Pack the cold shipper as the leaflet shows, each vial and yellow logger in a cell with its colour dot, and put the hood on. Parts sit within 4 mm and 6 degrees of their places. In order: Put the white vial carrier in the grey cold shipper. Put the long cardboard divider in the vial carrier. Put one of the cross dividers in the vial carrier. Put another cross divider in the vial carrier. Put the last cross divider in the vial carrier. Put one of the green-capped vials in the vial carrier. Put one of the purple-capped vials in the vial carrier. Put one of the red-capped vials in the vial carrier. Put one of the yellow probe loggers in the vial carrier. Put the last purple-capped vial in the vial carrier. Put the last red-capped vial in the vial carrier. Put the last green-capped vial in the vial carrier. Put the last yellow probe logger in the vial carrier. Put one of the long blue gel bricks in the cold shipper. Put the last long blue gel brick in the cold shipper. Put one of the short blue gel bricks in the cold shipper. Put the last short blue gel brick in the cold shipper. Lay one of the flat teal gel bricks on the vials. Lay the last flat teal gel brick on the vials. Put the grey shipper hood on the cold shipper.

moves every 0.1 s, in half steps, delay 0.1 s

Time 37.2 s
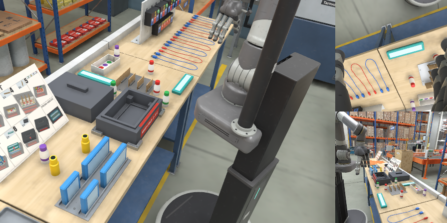C538 R589650616500600500430500429152t500408676i530590678m500590678r470590678e602546524

hold
B499500496
B498500486
B495500471
B493500457
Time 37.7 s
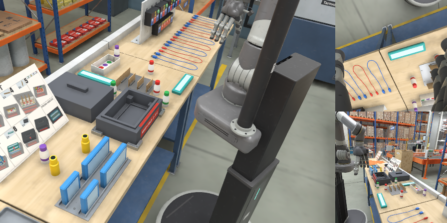C538 R595650615500600500427500432152t500408676i530590678m500590678r470590678e604546523

R504500499 B491500446
B490501437
R502500500 B488501431
B488501429
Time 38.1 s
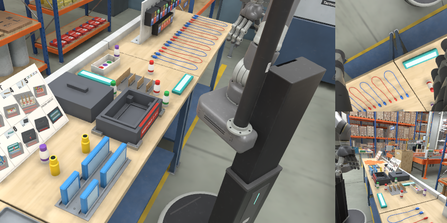C538 R623650610500600500415500447152t500408676i530590678m500590678r470590678e614546518

B488501429
B488501430
B489501436
B491501445
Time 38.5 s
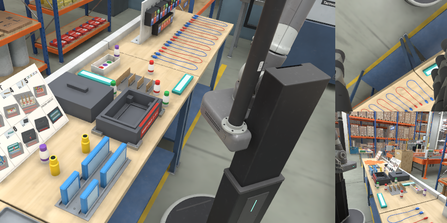C538 R652650598500600500406500466152t500408676i530590678m500590678r470590678e623546510

B493500456
B494500468
B497500481
R498500500 B501500493
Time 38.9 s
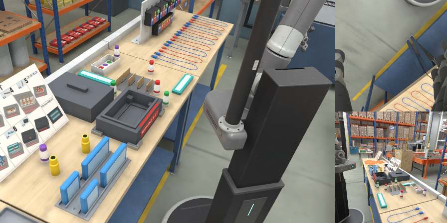C538 R664650590500600500403500476152t500408676i530590678m500590678r470590678e627546506

R495500503 B512500496
B526500493
B540500488
B550499484
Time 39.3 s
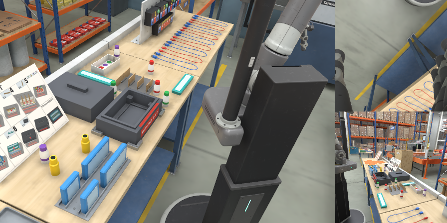C538 R664650599500600500402500478152t500408676i530590678m500590678r470590678e625546515

B556499482
B556499484
B551499485
B543499487
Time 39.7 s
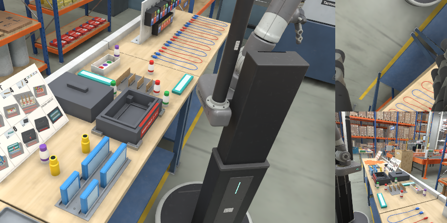C538 R665650620500600500401500483152t500408676i530590678m500590678r470590678e622546538

B532500491
B518500496
B505500500
B500500510
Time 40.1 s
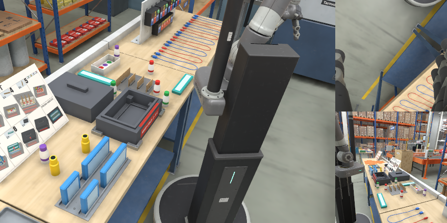C538 R666650628500600500401500485152t500408676i530590678m500590678r470590678e621546546

B500500522
B502500534
B502500543
R498500500 B503500552
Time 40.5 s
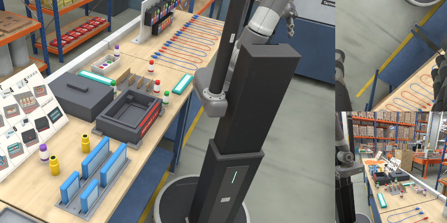C538 R657650633500600500403500478152t500408676i530590678m500590678r470590678e619546548

R498498498 B503500560
B504500567
R498500502 B504500572
B505500575
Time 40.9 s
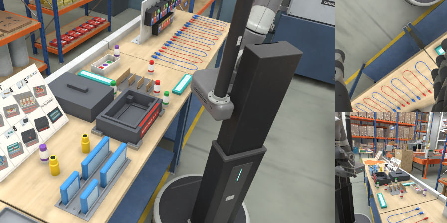C538 R634650644500600500409500460152t500408676i530590678m500590678r470590678e613546553

B504500577
B504500577
B504500576
B505500573
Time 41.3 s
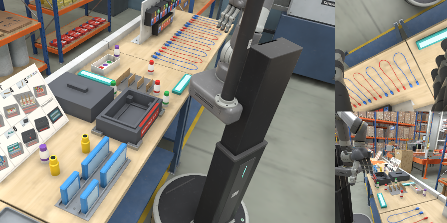C538 R599650651500600500422500437152t500408676i530590678m500590678r470590678e602546558

B504500568
B504500562
B503500554
B503500545
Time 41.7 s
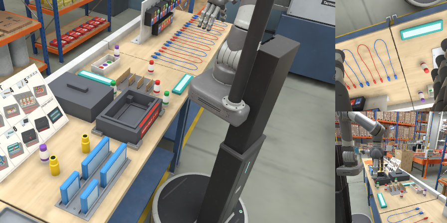C538 R575650651500600500435500424152t500408676i530590678m500590678r470590678e595546560

B502500535
R502500500 B501500524
B501500513
R504500501
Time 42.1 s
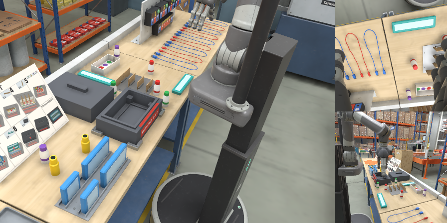C538 R563650649500600500442500418152t500408676i530590678m500590678r470590678e590546560

hold
hold
hold
hold
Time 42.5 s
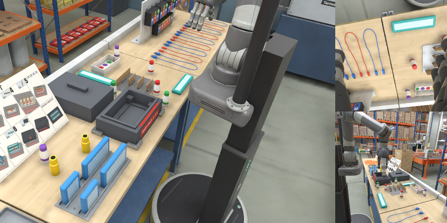C538 R562650649500600500442500418152t500408676i530590678m500590678r470590678e590546561

hold
Rt500498499i500502499m500502499r500502499
Rt500492495i500508496m500508496r500508496
Rt500482489i500518490m500518490r500518490
Rt500477483i500523486m500523486r500523486
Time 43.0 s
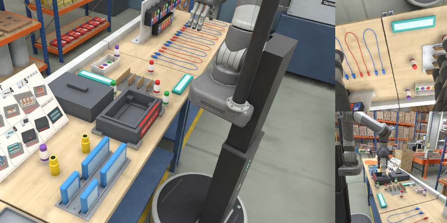C538 R563650649500600500442500418152t500404674i530594676m500594676r470594676e590546561

Rt500478483i500521485m500521485r500521485
hold
Rt500492493
Ri500503498m500503498r500503498
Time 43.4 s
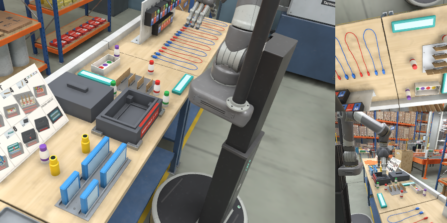C538 R563650649500600500442500418152t500382658i530617661m500617661r470617661e590546561

hold
R492504500t500502502i500499501m500499501r500499501
R475512500t500506504i500496502m500496502r500496502
R452524501500498500500t500502501i500499500m500499500r500499500
R431536505502496502500t500506504i500498501m500498501r500498501
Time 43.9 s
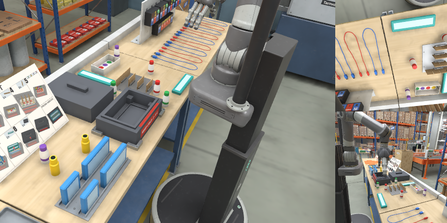C538 R560651649500600500442500418152t500382657i530617661m500617661r470617661e590547562

R413546505t500499499
R401552504502498502500t500503502i500498502m500498502r500498502
R392554506501496504500t500505504i500496503m500496503r500496503
R392554506501496504500t500506504
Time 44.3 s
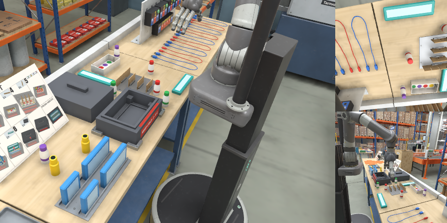C538 R542661650499600500444500417152t500385659i530615662m500615662r470615662e588551572

R392556504503496503500i500497502m500497502r500497502
R392556504503496505500t500496497i500502498m500502498r500502498
R392556504503496505500t500496498i500502498m500502498r500502498
R392556506503496505500t500499500i500501499m500501499r500501499
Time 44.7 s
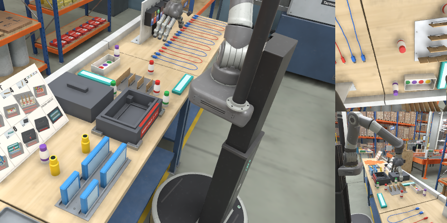C538 R515675651497600501447499415152t500388661i530613664m500613664r470613664e578561591

R392554506503496505500t500497498i500501499m500501499r500501499e446552557
R392554506503496505500
R392554506503496505500
R392556506503496503500
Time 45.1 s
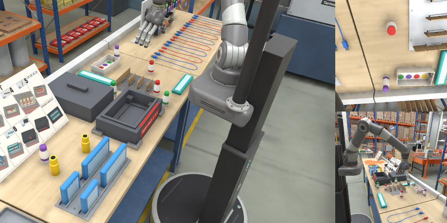C538 R491687652494600502449499414152t500385660i530614663m500614663r470614663e564573602

R392556506503496503500
R392554506503496505500
R394554506503496505500
R394556506503496505500
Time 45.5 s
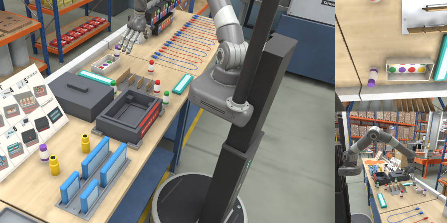C538 R470698653493600503451499413152t500384659i530614662m500614662r470614662e551584607

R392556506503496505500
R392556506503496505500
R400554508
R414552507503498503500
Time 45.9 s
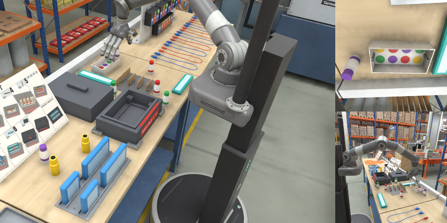C538 R446711654491600503454498411152t500384659i530614662m500614662r470614662e532603608

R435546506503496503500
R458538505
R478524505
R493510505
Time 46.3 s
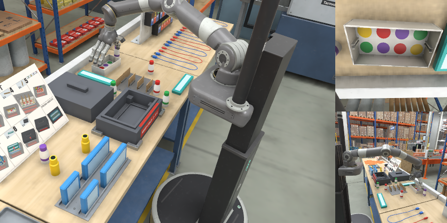C538 R431721655490599504456499410152t500384659i530614662m500614662r470614662e518621605

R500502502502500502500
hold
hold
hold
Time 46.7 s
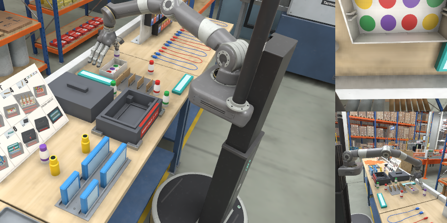C538 R430723655489599504456499410152t500384659i530614662m500614662r470614662e518622605

R515494489497498497500
R532490479495494495500
R546488470492492492500e529466515
R554490463490492490500
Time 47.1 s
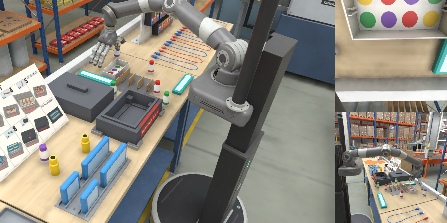C538 R434721652492600502458498409152t500384659i530614662m500614662r470614662e522616607

R543502473492492490500
R527514482494494492500
R512514491
hold
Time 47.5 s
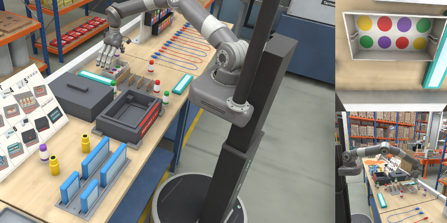C538 R443722646498600496463496407152t500384659i530614662m500614662r470614662e525614608

hold
hold
R508490492
R520484486
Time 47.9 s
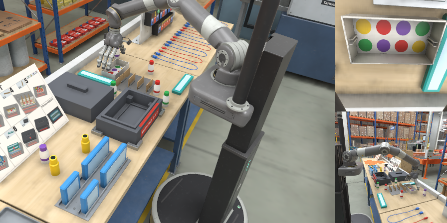C538 R443723646498600496463495407152t500384659i530614662m500614662r470614662e525614608

R519494488
R514510491
R505512495
R502504498
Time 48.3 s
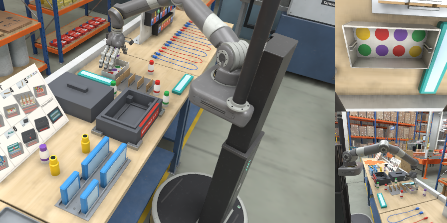C538 R446722643498600496463496407152t500384659i530614662m500614662r470614662e528609608

hold
R500500500
R498502500t500502502i500495503m500495503r500495503
R500512500t500503503i500495504m500495504r500495504
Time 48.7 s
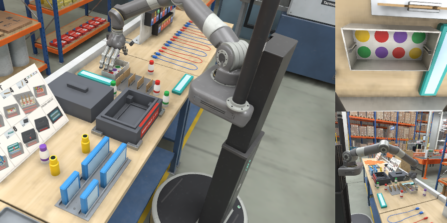C538 R446722643498600496463495407152t500384659i530614662m500614662r470614662e528609608

R500522500i500495504m500495504r500495504
R500530500t500504504i500494505m500494505r500494505
R500534500t500504504i500493505m500493505r500493505
R502528498t500505504i500493505m500493505r500493505
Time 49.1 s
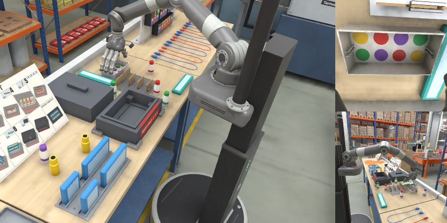C538 R446727643498600496463495407152t500387662i530609667m500609667r470609667e527612609

R502520498t500507505i500493504m500493504r500493504
R500510500t500507505i500494504m500494504r500494504
Rt500506504i500495503m500495503r500495503
Rt500505504i500496503m500496503r500496503
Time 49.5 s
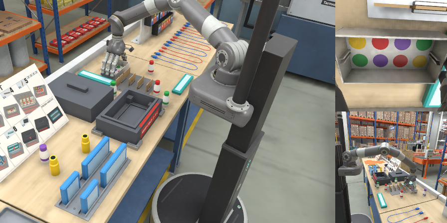C538 R447732643498600496463495407152t500393667i530600672m500600672r470600672e526615609

Rt500505504i500495503m500495503r500495503
Rt500505504i500495503m500495503r500495503
Rt500505502i500499500m500499500r500499500
Rt500508504i500498501m500498501r500498501
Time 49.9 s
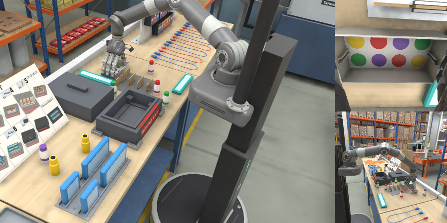C538 R447731643498600496463496407152t500396670i530597675m500597675r470597675e526614609

Rt500512506i500496502m500496502r500496502
Rt500511506i500493503m500493503r500493503
hold
Rt500510505
hold
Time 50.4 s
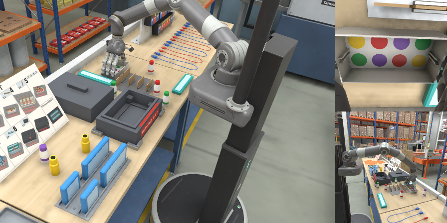C538 R447731643498600496463496407152t500398671i530597675m500597675r470597675e526614609

R500498500
R500482500
R500460498
R505432489
R508414473
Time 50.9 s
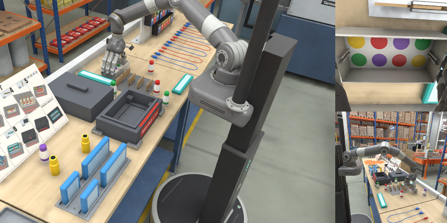C538 R447727643498600496463496407152t500398671i530597675m500597675r470597675e527612609

R514410450e530422484
R521418425
R529434408
R530448396
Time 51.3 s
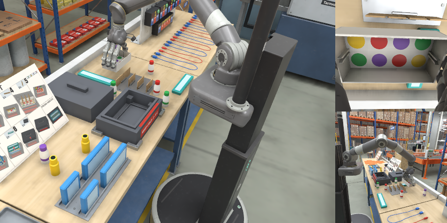C538 R450709632497600496463496407152t500398671i530597675m500597675r470597675e534594605

R531466390
R532478386
R533486384
R533492382
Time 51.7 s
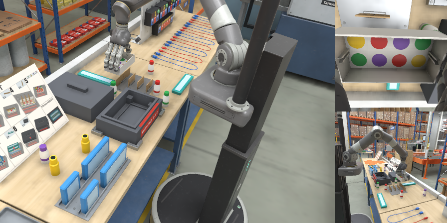C538 R458700605497600497463496407152t500398671i530597675m500597675r470597675e541574593

R533498382
R535502385
R535502385
R535502385e500474463
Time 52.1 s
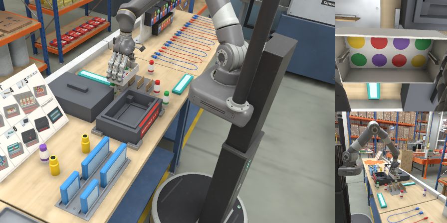C538 R464700583498600497463496407152t500398671i530597675m500597675r470597675e542567586

R533504384
R535506385
R534510387
R532516388t500509505i500493503m500493503r500493503
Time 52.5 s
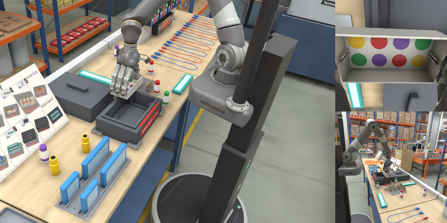C538 R473701554498600497463496407152t500398671i530597675m500597675r470597675e540560573

R528526404498502500500
R523536425
R515538454
R507532477
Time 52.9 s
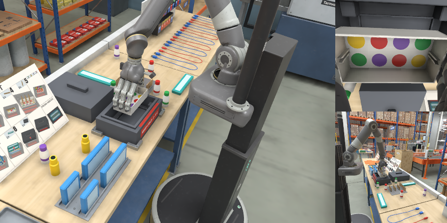C538 R478706536498600496461496408152t500398671i530596675m500596675r470596675e535560566

R502518492
R500506500
hold
hold
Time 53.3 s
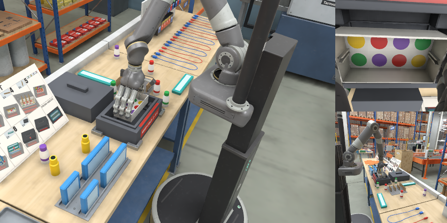C538 R479711533498600496462495408152t500398671i530596675m500596675r470596675e531562565

R500506500
R498514500
R498522500500498500500
R498526500
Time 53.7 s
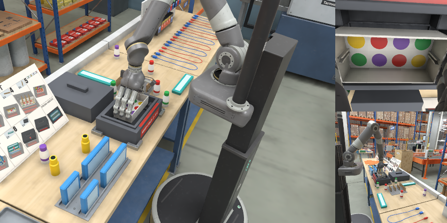C538 R479713533498600496462495408152t500398671i530596675m500596675r470596675e530563565

R498528500
R500528500
R500526500
R502526500
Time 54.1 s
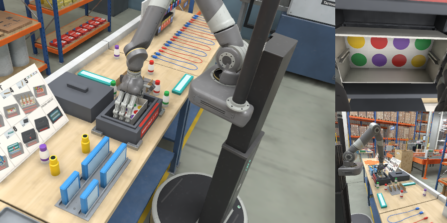C538 R479719533498600496463495407152t500398671i530596675m500596675r470596675e525567565

R500520500
R500514500
R500508500
R500502500
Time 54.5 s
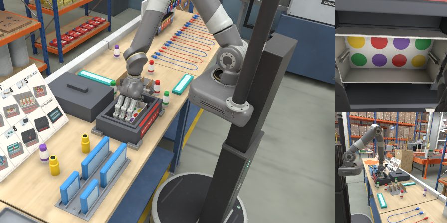C538 R479724533498600496462495407152t500398671i530596675m500596675r470596675e521569564

hold
hold
Rt500504502i500497501m500497501r500497501
R500502500t500501500i500500501m500500501r500500501
Rt500498499i500502499m500502499r500502499
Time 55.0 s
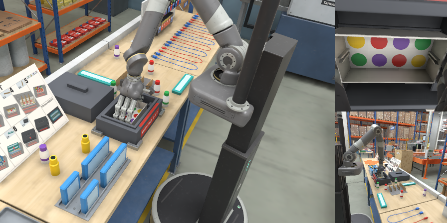C538 R479724533498600496462495407152t500397670i530597675m500597675r470597675e521569563

R500498500t500497498i500503498m500503498r500503498
R500496500t500496498i500503497m500503497r500503497
R500494500t500496497i500504497m500504497r500504497
R500486500i500503498m500503498r500503498
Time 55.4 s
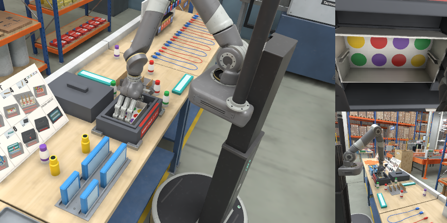C538 R479724532498600496463495407152t500394669i530600673m500600673r470600673e521569564

R502476500t500497497
R502460502
R500448502
R502452500
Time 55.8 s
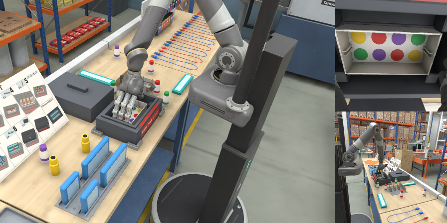C538 R479715533497600496463495407152t500393667i530602671m500602671r470602671e527564565

R502462500t500497499
R500480500t500499500
Rt500502502
Rt500504503
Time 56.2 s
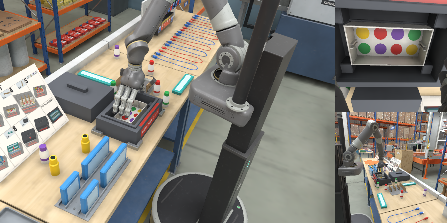C538 R479710533498600496462495407152t500391666i530602671m500602671r470602671e532562565

R500500500t500504502
R500498502500502500500t500511507i500496503m500496503r500496503
R497488512500506500500t500519508i500488507m500488507r500488507
R495480523500512500500t500515507
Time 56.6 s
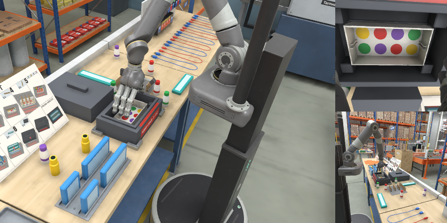C538 R479709534498600496461495408152t500400672i530598674m500598674r470598674e532561565

R492480543500522500500t500513504i500487505m500487505r500487505
R488488561500530498500t500502502i500488502m500488502r500488502
R485494576500538498500t500499500i500487500m500487500r500487500
R482498586502542500500t500499500i500489500m500489500r500489500
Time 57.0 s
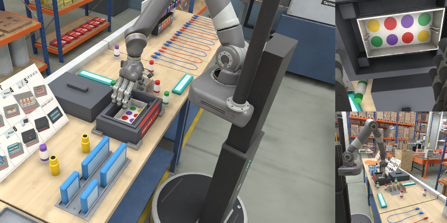C538 R476706544498600496445496417150t500410676i530584679m500584679r470584679e536560567

R481500592502546500500t500507499i500490499m500490499r500490499
R480502594502548500500t500512500i500489500m500489500r500489500
R480504598502548502500t500511500i500489500m500489500r500489500e505514532
R480504598502548502500t500511500i500488500m500488500r500488500e505516532
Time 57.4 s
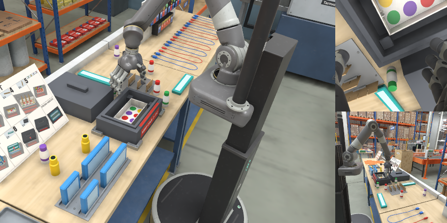C538 R471707567496600499416496445126t500419676i530568678m500568678r470568678e538562574

R482504598500548502500t500510500i500488500m500488500r500488500e500516527
R480504598500548502500t500510500i500488500m500488500r500488500e497516524
R480504598502548502500t500510499i500488500m500488500r500488500e494518525
R480506596502548502500t500511499i500488500m500488500r500488500
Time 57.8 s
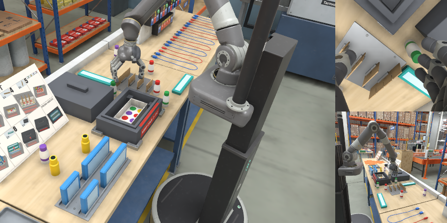C538 R467708589495600500402495480101t500430676i530554678m500554678r470554678e537566580

R480508596502548502500t500511500i500488500m500488500r500488500
R480512594500548502500t500512500i500488500m500488500r500488500
R481516590500546502500t500512500i500488500m500488500r500488500
R485522583502540502500t500512500i500488500m500488500r500488500
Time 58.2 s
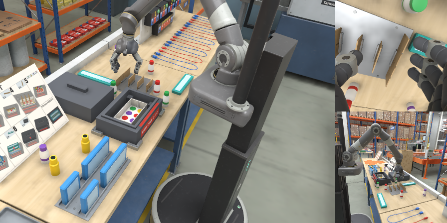C538 R462710610494600501402494517074t500442676i530540678m500540678r470540678e534573587

R487528567502532502500t500511500i500488500m500488500r500488500
R488530551502526502500t500512500i500495500m500495500r500495500
R492530533502518502500t500512500i500495500m500495500r500495500
R496528516502508502500t500512500i500498500m500498500r500498500
